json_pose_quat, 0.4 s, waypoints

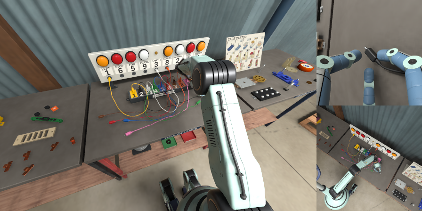R 498 -309 34, -35 -65 -67, 32 59 -74, 29, tips 0 -22 147, 20 11 146, -20 11 147. Base. Head -18 50. Camera 55 186 567, 61 -20 -76, -31 -95 0
{"arm": {"position": [0.498, -0.309, 0.034], "rotation": [0.100, -0.224, -0.886, 0.393], "gripper": 0.029, "thumb": [0.000, -0.022, 0.147], "index": [0.020, 0.011, 0.146], "middle": [-0.020, 0.011, 0.147]}, "base": [0.000, 0.000, 0.000], "head": [-0.319, 0.867]}

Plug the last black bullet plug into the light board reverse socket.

{"arm": {"position": [0.491, -0.323, 0.020], "rotation": [0.102, -0.230, -0.885, 0.393], "gripper": 0.028, "index": [0.020, 0.012, 0.146]}, "head": [-0.317, 0.866]}
